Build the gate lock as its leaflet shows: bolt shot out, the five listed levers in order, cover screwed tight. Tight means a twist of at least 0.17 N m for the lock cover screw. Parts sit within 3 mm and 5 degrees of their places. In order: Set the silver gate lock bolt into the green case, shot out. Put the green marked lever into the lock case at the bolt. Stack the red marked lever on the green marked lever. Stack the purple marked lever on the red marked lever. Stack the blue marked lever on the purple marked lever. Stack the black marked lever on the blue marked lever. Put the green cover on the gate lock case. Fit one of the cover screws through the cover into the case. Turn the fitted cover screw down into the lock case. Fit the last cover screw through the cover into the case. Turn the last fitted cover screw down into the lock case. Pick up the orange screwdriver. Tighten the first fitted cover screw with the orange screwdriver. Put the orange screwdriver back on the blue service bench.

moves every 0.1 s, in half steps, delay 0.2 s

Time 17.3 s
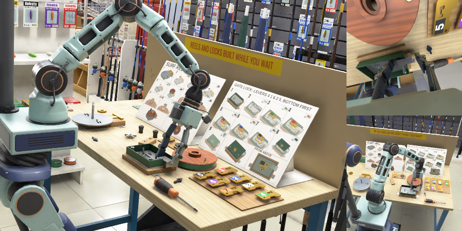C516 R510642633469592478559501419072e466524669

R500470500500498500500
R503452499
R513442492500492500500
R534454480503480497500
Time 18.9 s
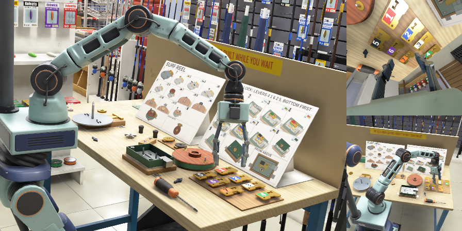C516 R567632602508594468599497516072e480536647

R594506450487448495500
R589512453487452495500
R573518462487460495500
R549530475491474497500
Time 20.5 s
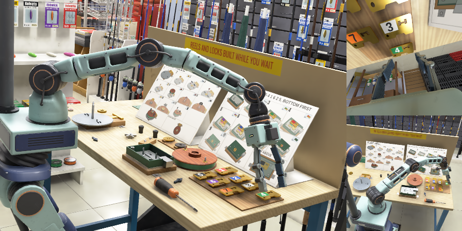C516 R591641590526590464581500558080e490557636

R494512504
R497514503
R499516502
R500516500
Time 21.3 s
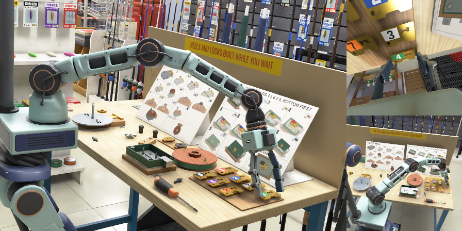C516 R590647591526590464581500558080e490557637

hold
hold
R501500498
hold
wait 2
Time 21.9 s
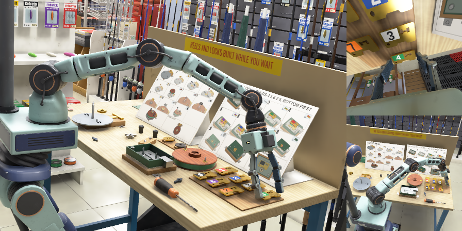C516 R590647591526590464581500558080e490558637

R502500501500500500482
hold
R500500500
hold
hold
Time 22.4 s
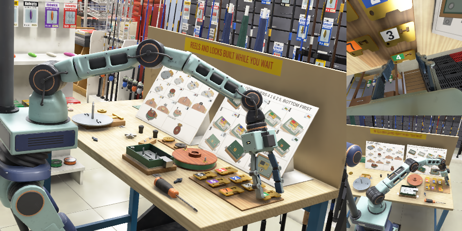C516 R590647591526590464581500558074e490558637

hold
R500494500
R500484500
R498464499500502500500
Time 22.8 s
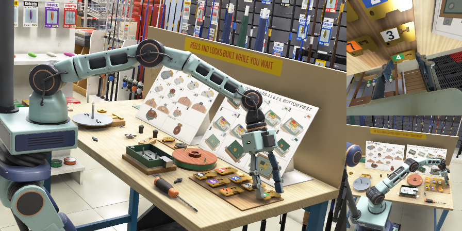C516 R590647591526590464581500558074e490558637

R495444502
R481440510504508501500
R460454522506518502500
R439472534508528503500
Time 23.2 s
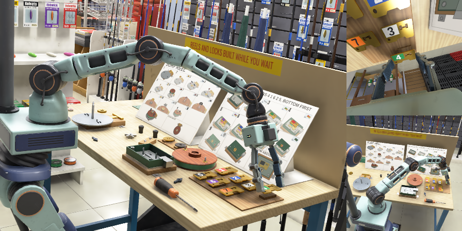C516 R588637592525590464583499556073e488552638

R420488546509538503500
R410496551511542504500e468446548
R407500552511544504500
R404500555509546505500
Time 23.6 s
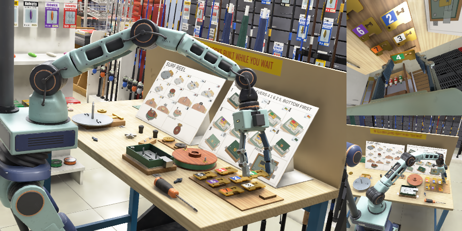C516 R575633600517592465593497537073e481539646

R405500553506546506500
R405500553506546506500
R405500553504546506500
R404500555502548505500
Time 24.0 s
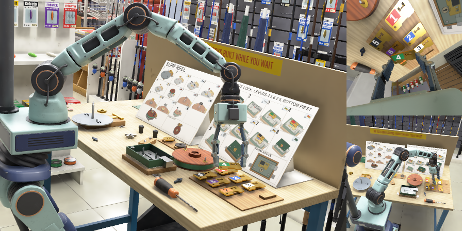C516 R554633611503594467600498504073e474529655

R404500555500548506500
R405500553500546506500
R405502553497546508500
R407500554495546507500
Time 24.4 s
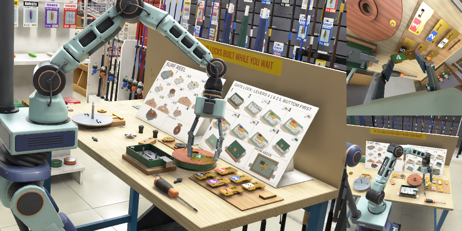C516 R533633623489595469595501470073e466522663

R407500554495544507500e468484537
R407500552493544508500e470486536
R407500552491544507500e470486530
R418504547491540507500
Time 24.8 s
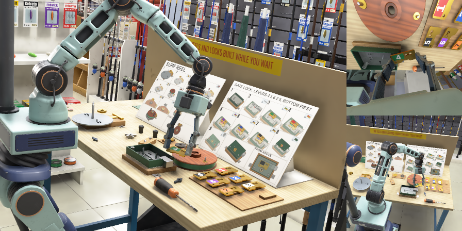C516 R513633634476593472580503440073e458518670

R433510540492532506500
R455512525494522504500
R479512512
R492510504499504502500
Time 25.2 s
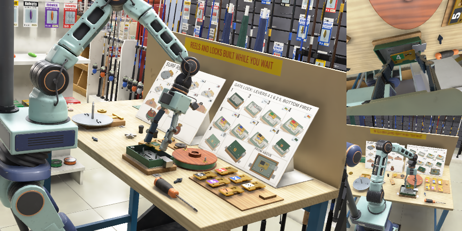C516 R496634644465590473561500421073e453516675

hold
hold
hold
R500500500
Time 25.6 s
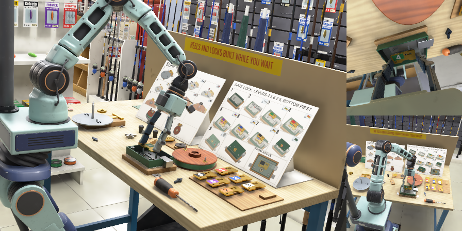C516 R495635645463589474559500419073e454517675

R500504500
R500508500
R500508500
R500508500
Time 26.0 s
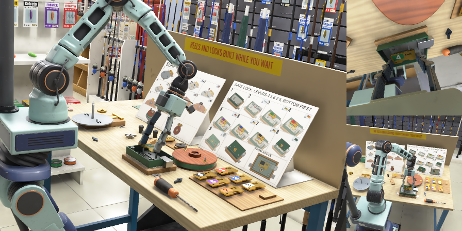C516 R495637645463589474559500419073e455517676

R500510500501500498500
R500510500
R500510500
R500512500
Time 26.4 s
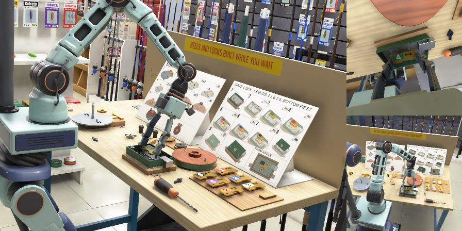C516 R495638645464590474559500419073e455518676

R500512500
R500510500
R500510500
R500510500
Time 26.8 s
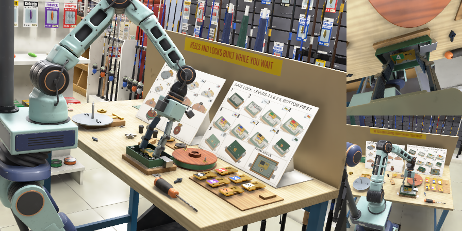C516 R495641645464590474559500419073e457519676

R500510500
R500510500
hold
R500498500
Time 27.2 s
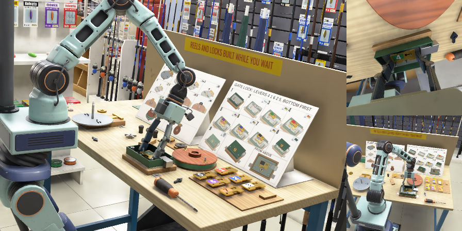C516 R495643645464590474559500419073e458520677

hold
hold
hold
hold
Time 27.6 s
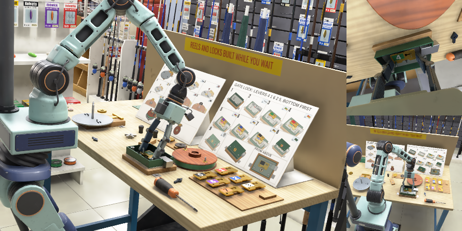C516 R495643645464590474559500419073e457520677

R500500500
R500500500500500500510
R500500500500500500505
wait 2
R500498500
R500490500
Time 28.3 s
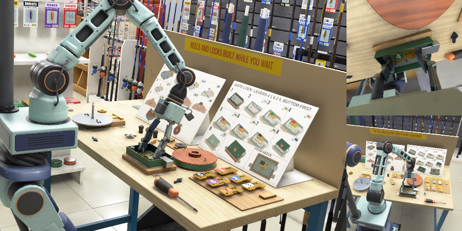C516 R495643645464590474559500419079e457520677

R500476500
R503456499
R510442497503500499500
R528450493507500492500
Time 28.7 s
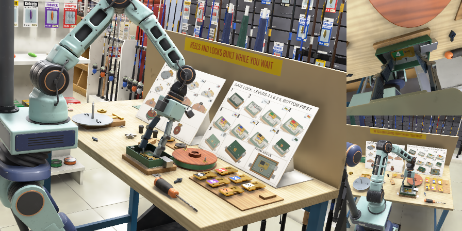C516 R495637645464590474559500419079e455517675

R551464488512500485500
R576482482516500478500
R595498476521500471500
R602506476522500467500
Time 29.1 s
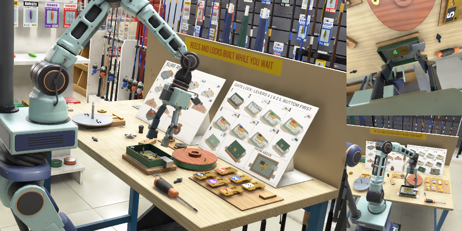C516 R508629642476596484559501419079e452513669

R606506476523500466500
R604506475522500467500
R604506475525500466500
R606506476525500466500
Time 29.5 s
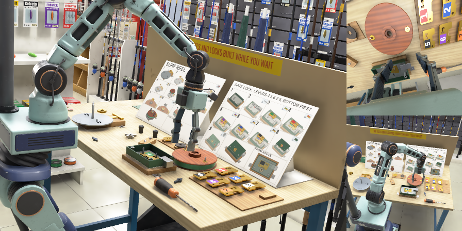C516 R528630637497600498559500419079e458515660

R603506477523500466500
R596512479522500467500
R583516480519500471500e529526453
R558526486514500479500e526524467
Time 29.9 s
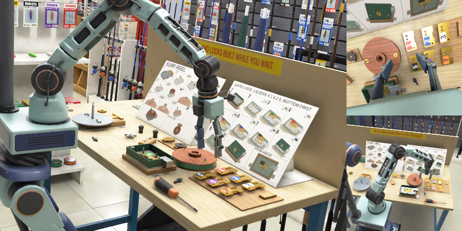C516 R549632632520597515559501419079e465519648

R534534495508500488500e521520476
R513530498e514514486
R504524501e506508494
R499512502
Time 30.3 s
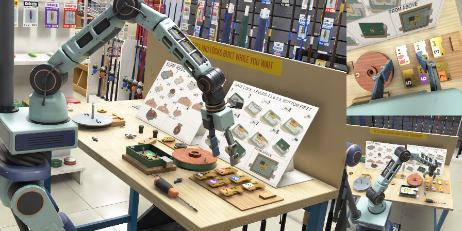C516 R558638630529593522559501419079e470524642

hold
hold
hold
R498506506500502500470
R497512509
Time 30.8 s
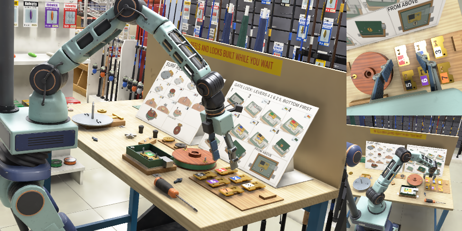C516 R558639630529593522559500419079e470524642

R497514509
R498516506
R499518504
R499518502
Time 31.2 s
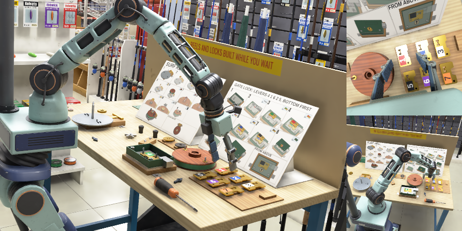C516 R557642632529593521558500419079e471525642

R500516500
R500514500
hold
hold
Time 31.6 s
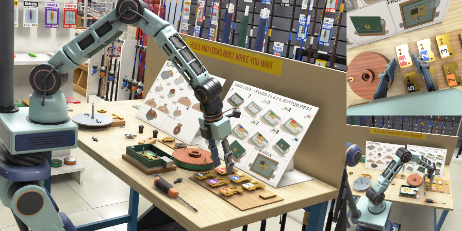C516 R557646632529593521558500419049e472526642

hold
R501500498498500499480
hold
R500500500500500500500
